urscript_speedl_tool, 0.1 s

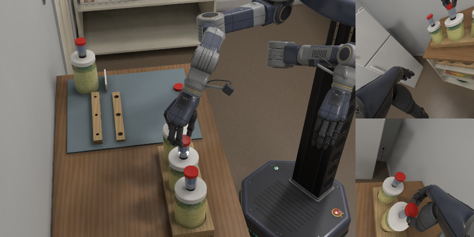R 14 1052 1067, -1 100 -2, -61 -2 -80, 33, tips 15 21 124, 24 69 125, 6 70 125, -10 43 56, -22 42 51. L 434 1074 1122, 0 100 0, 49 0 87, 96, tips 15 12 123, 21 -106 124, 4 -106 125, -13 -107 122, -28 -104 102. Base. Camera 2158, 0 67 74, 100 0 0

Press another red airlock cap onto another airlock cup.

speedl(in_tool([-0.002, -0.001, 0.009, 0.00, 0.00, 0.00]), a=5) # right
rq_move(205) # right
set_thumb([0.000, 0.000, 0.000]) # right
set_index([0.000, 0.000, 0.000]) # right
set_middle([0.000, 0.000, 0.000]) # right
set_ring([0.000, 0.000, 0.000]) # right
set_little([0.000, 0.000, 0.000]) # right
speedl(in_tool([0.000, 0.000, 0.000, 0.00, 0.00, 0.00]), a=5) # left
rq_move(0) # left
set_thumb([0.000, 0.000, 0.000]) # left
set_index([0.000, 0.000, 0.000]) # left
set_middle([0.000, 0.000, 0.000]) # left
set_ring([0.000, 0.000, 0.000]) # left
set_little([0.000, 0.000, 0.000]) # left
set_base([0.000, 0.000, 0.00])
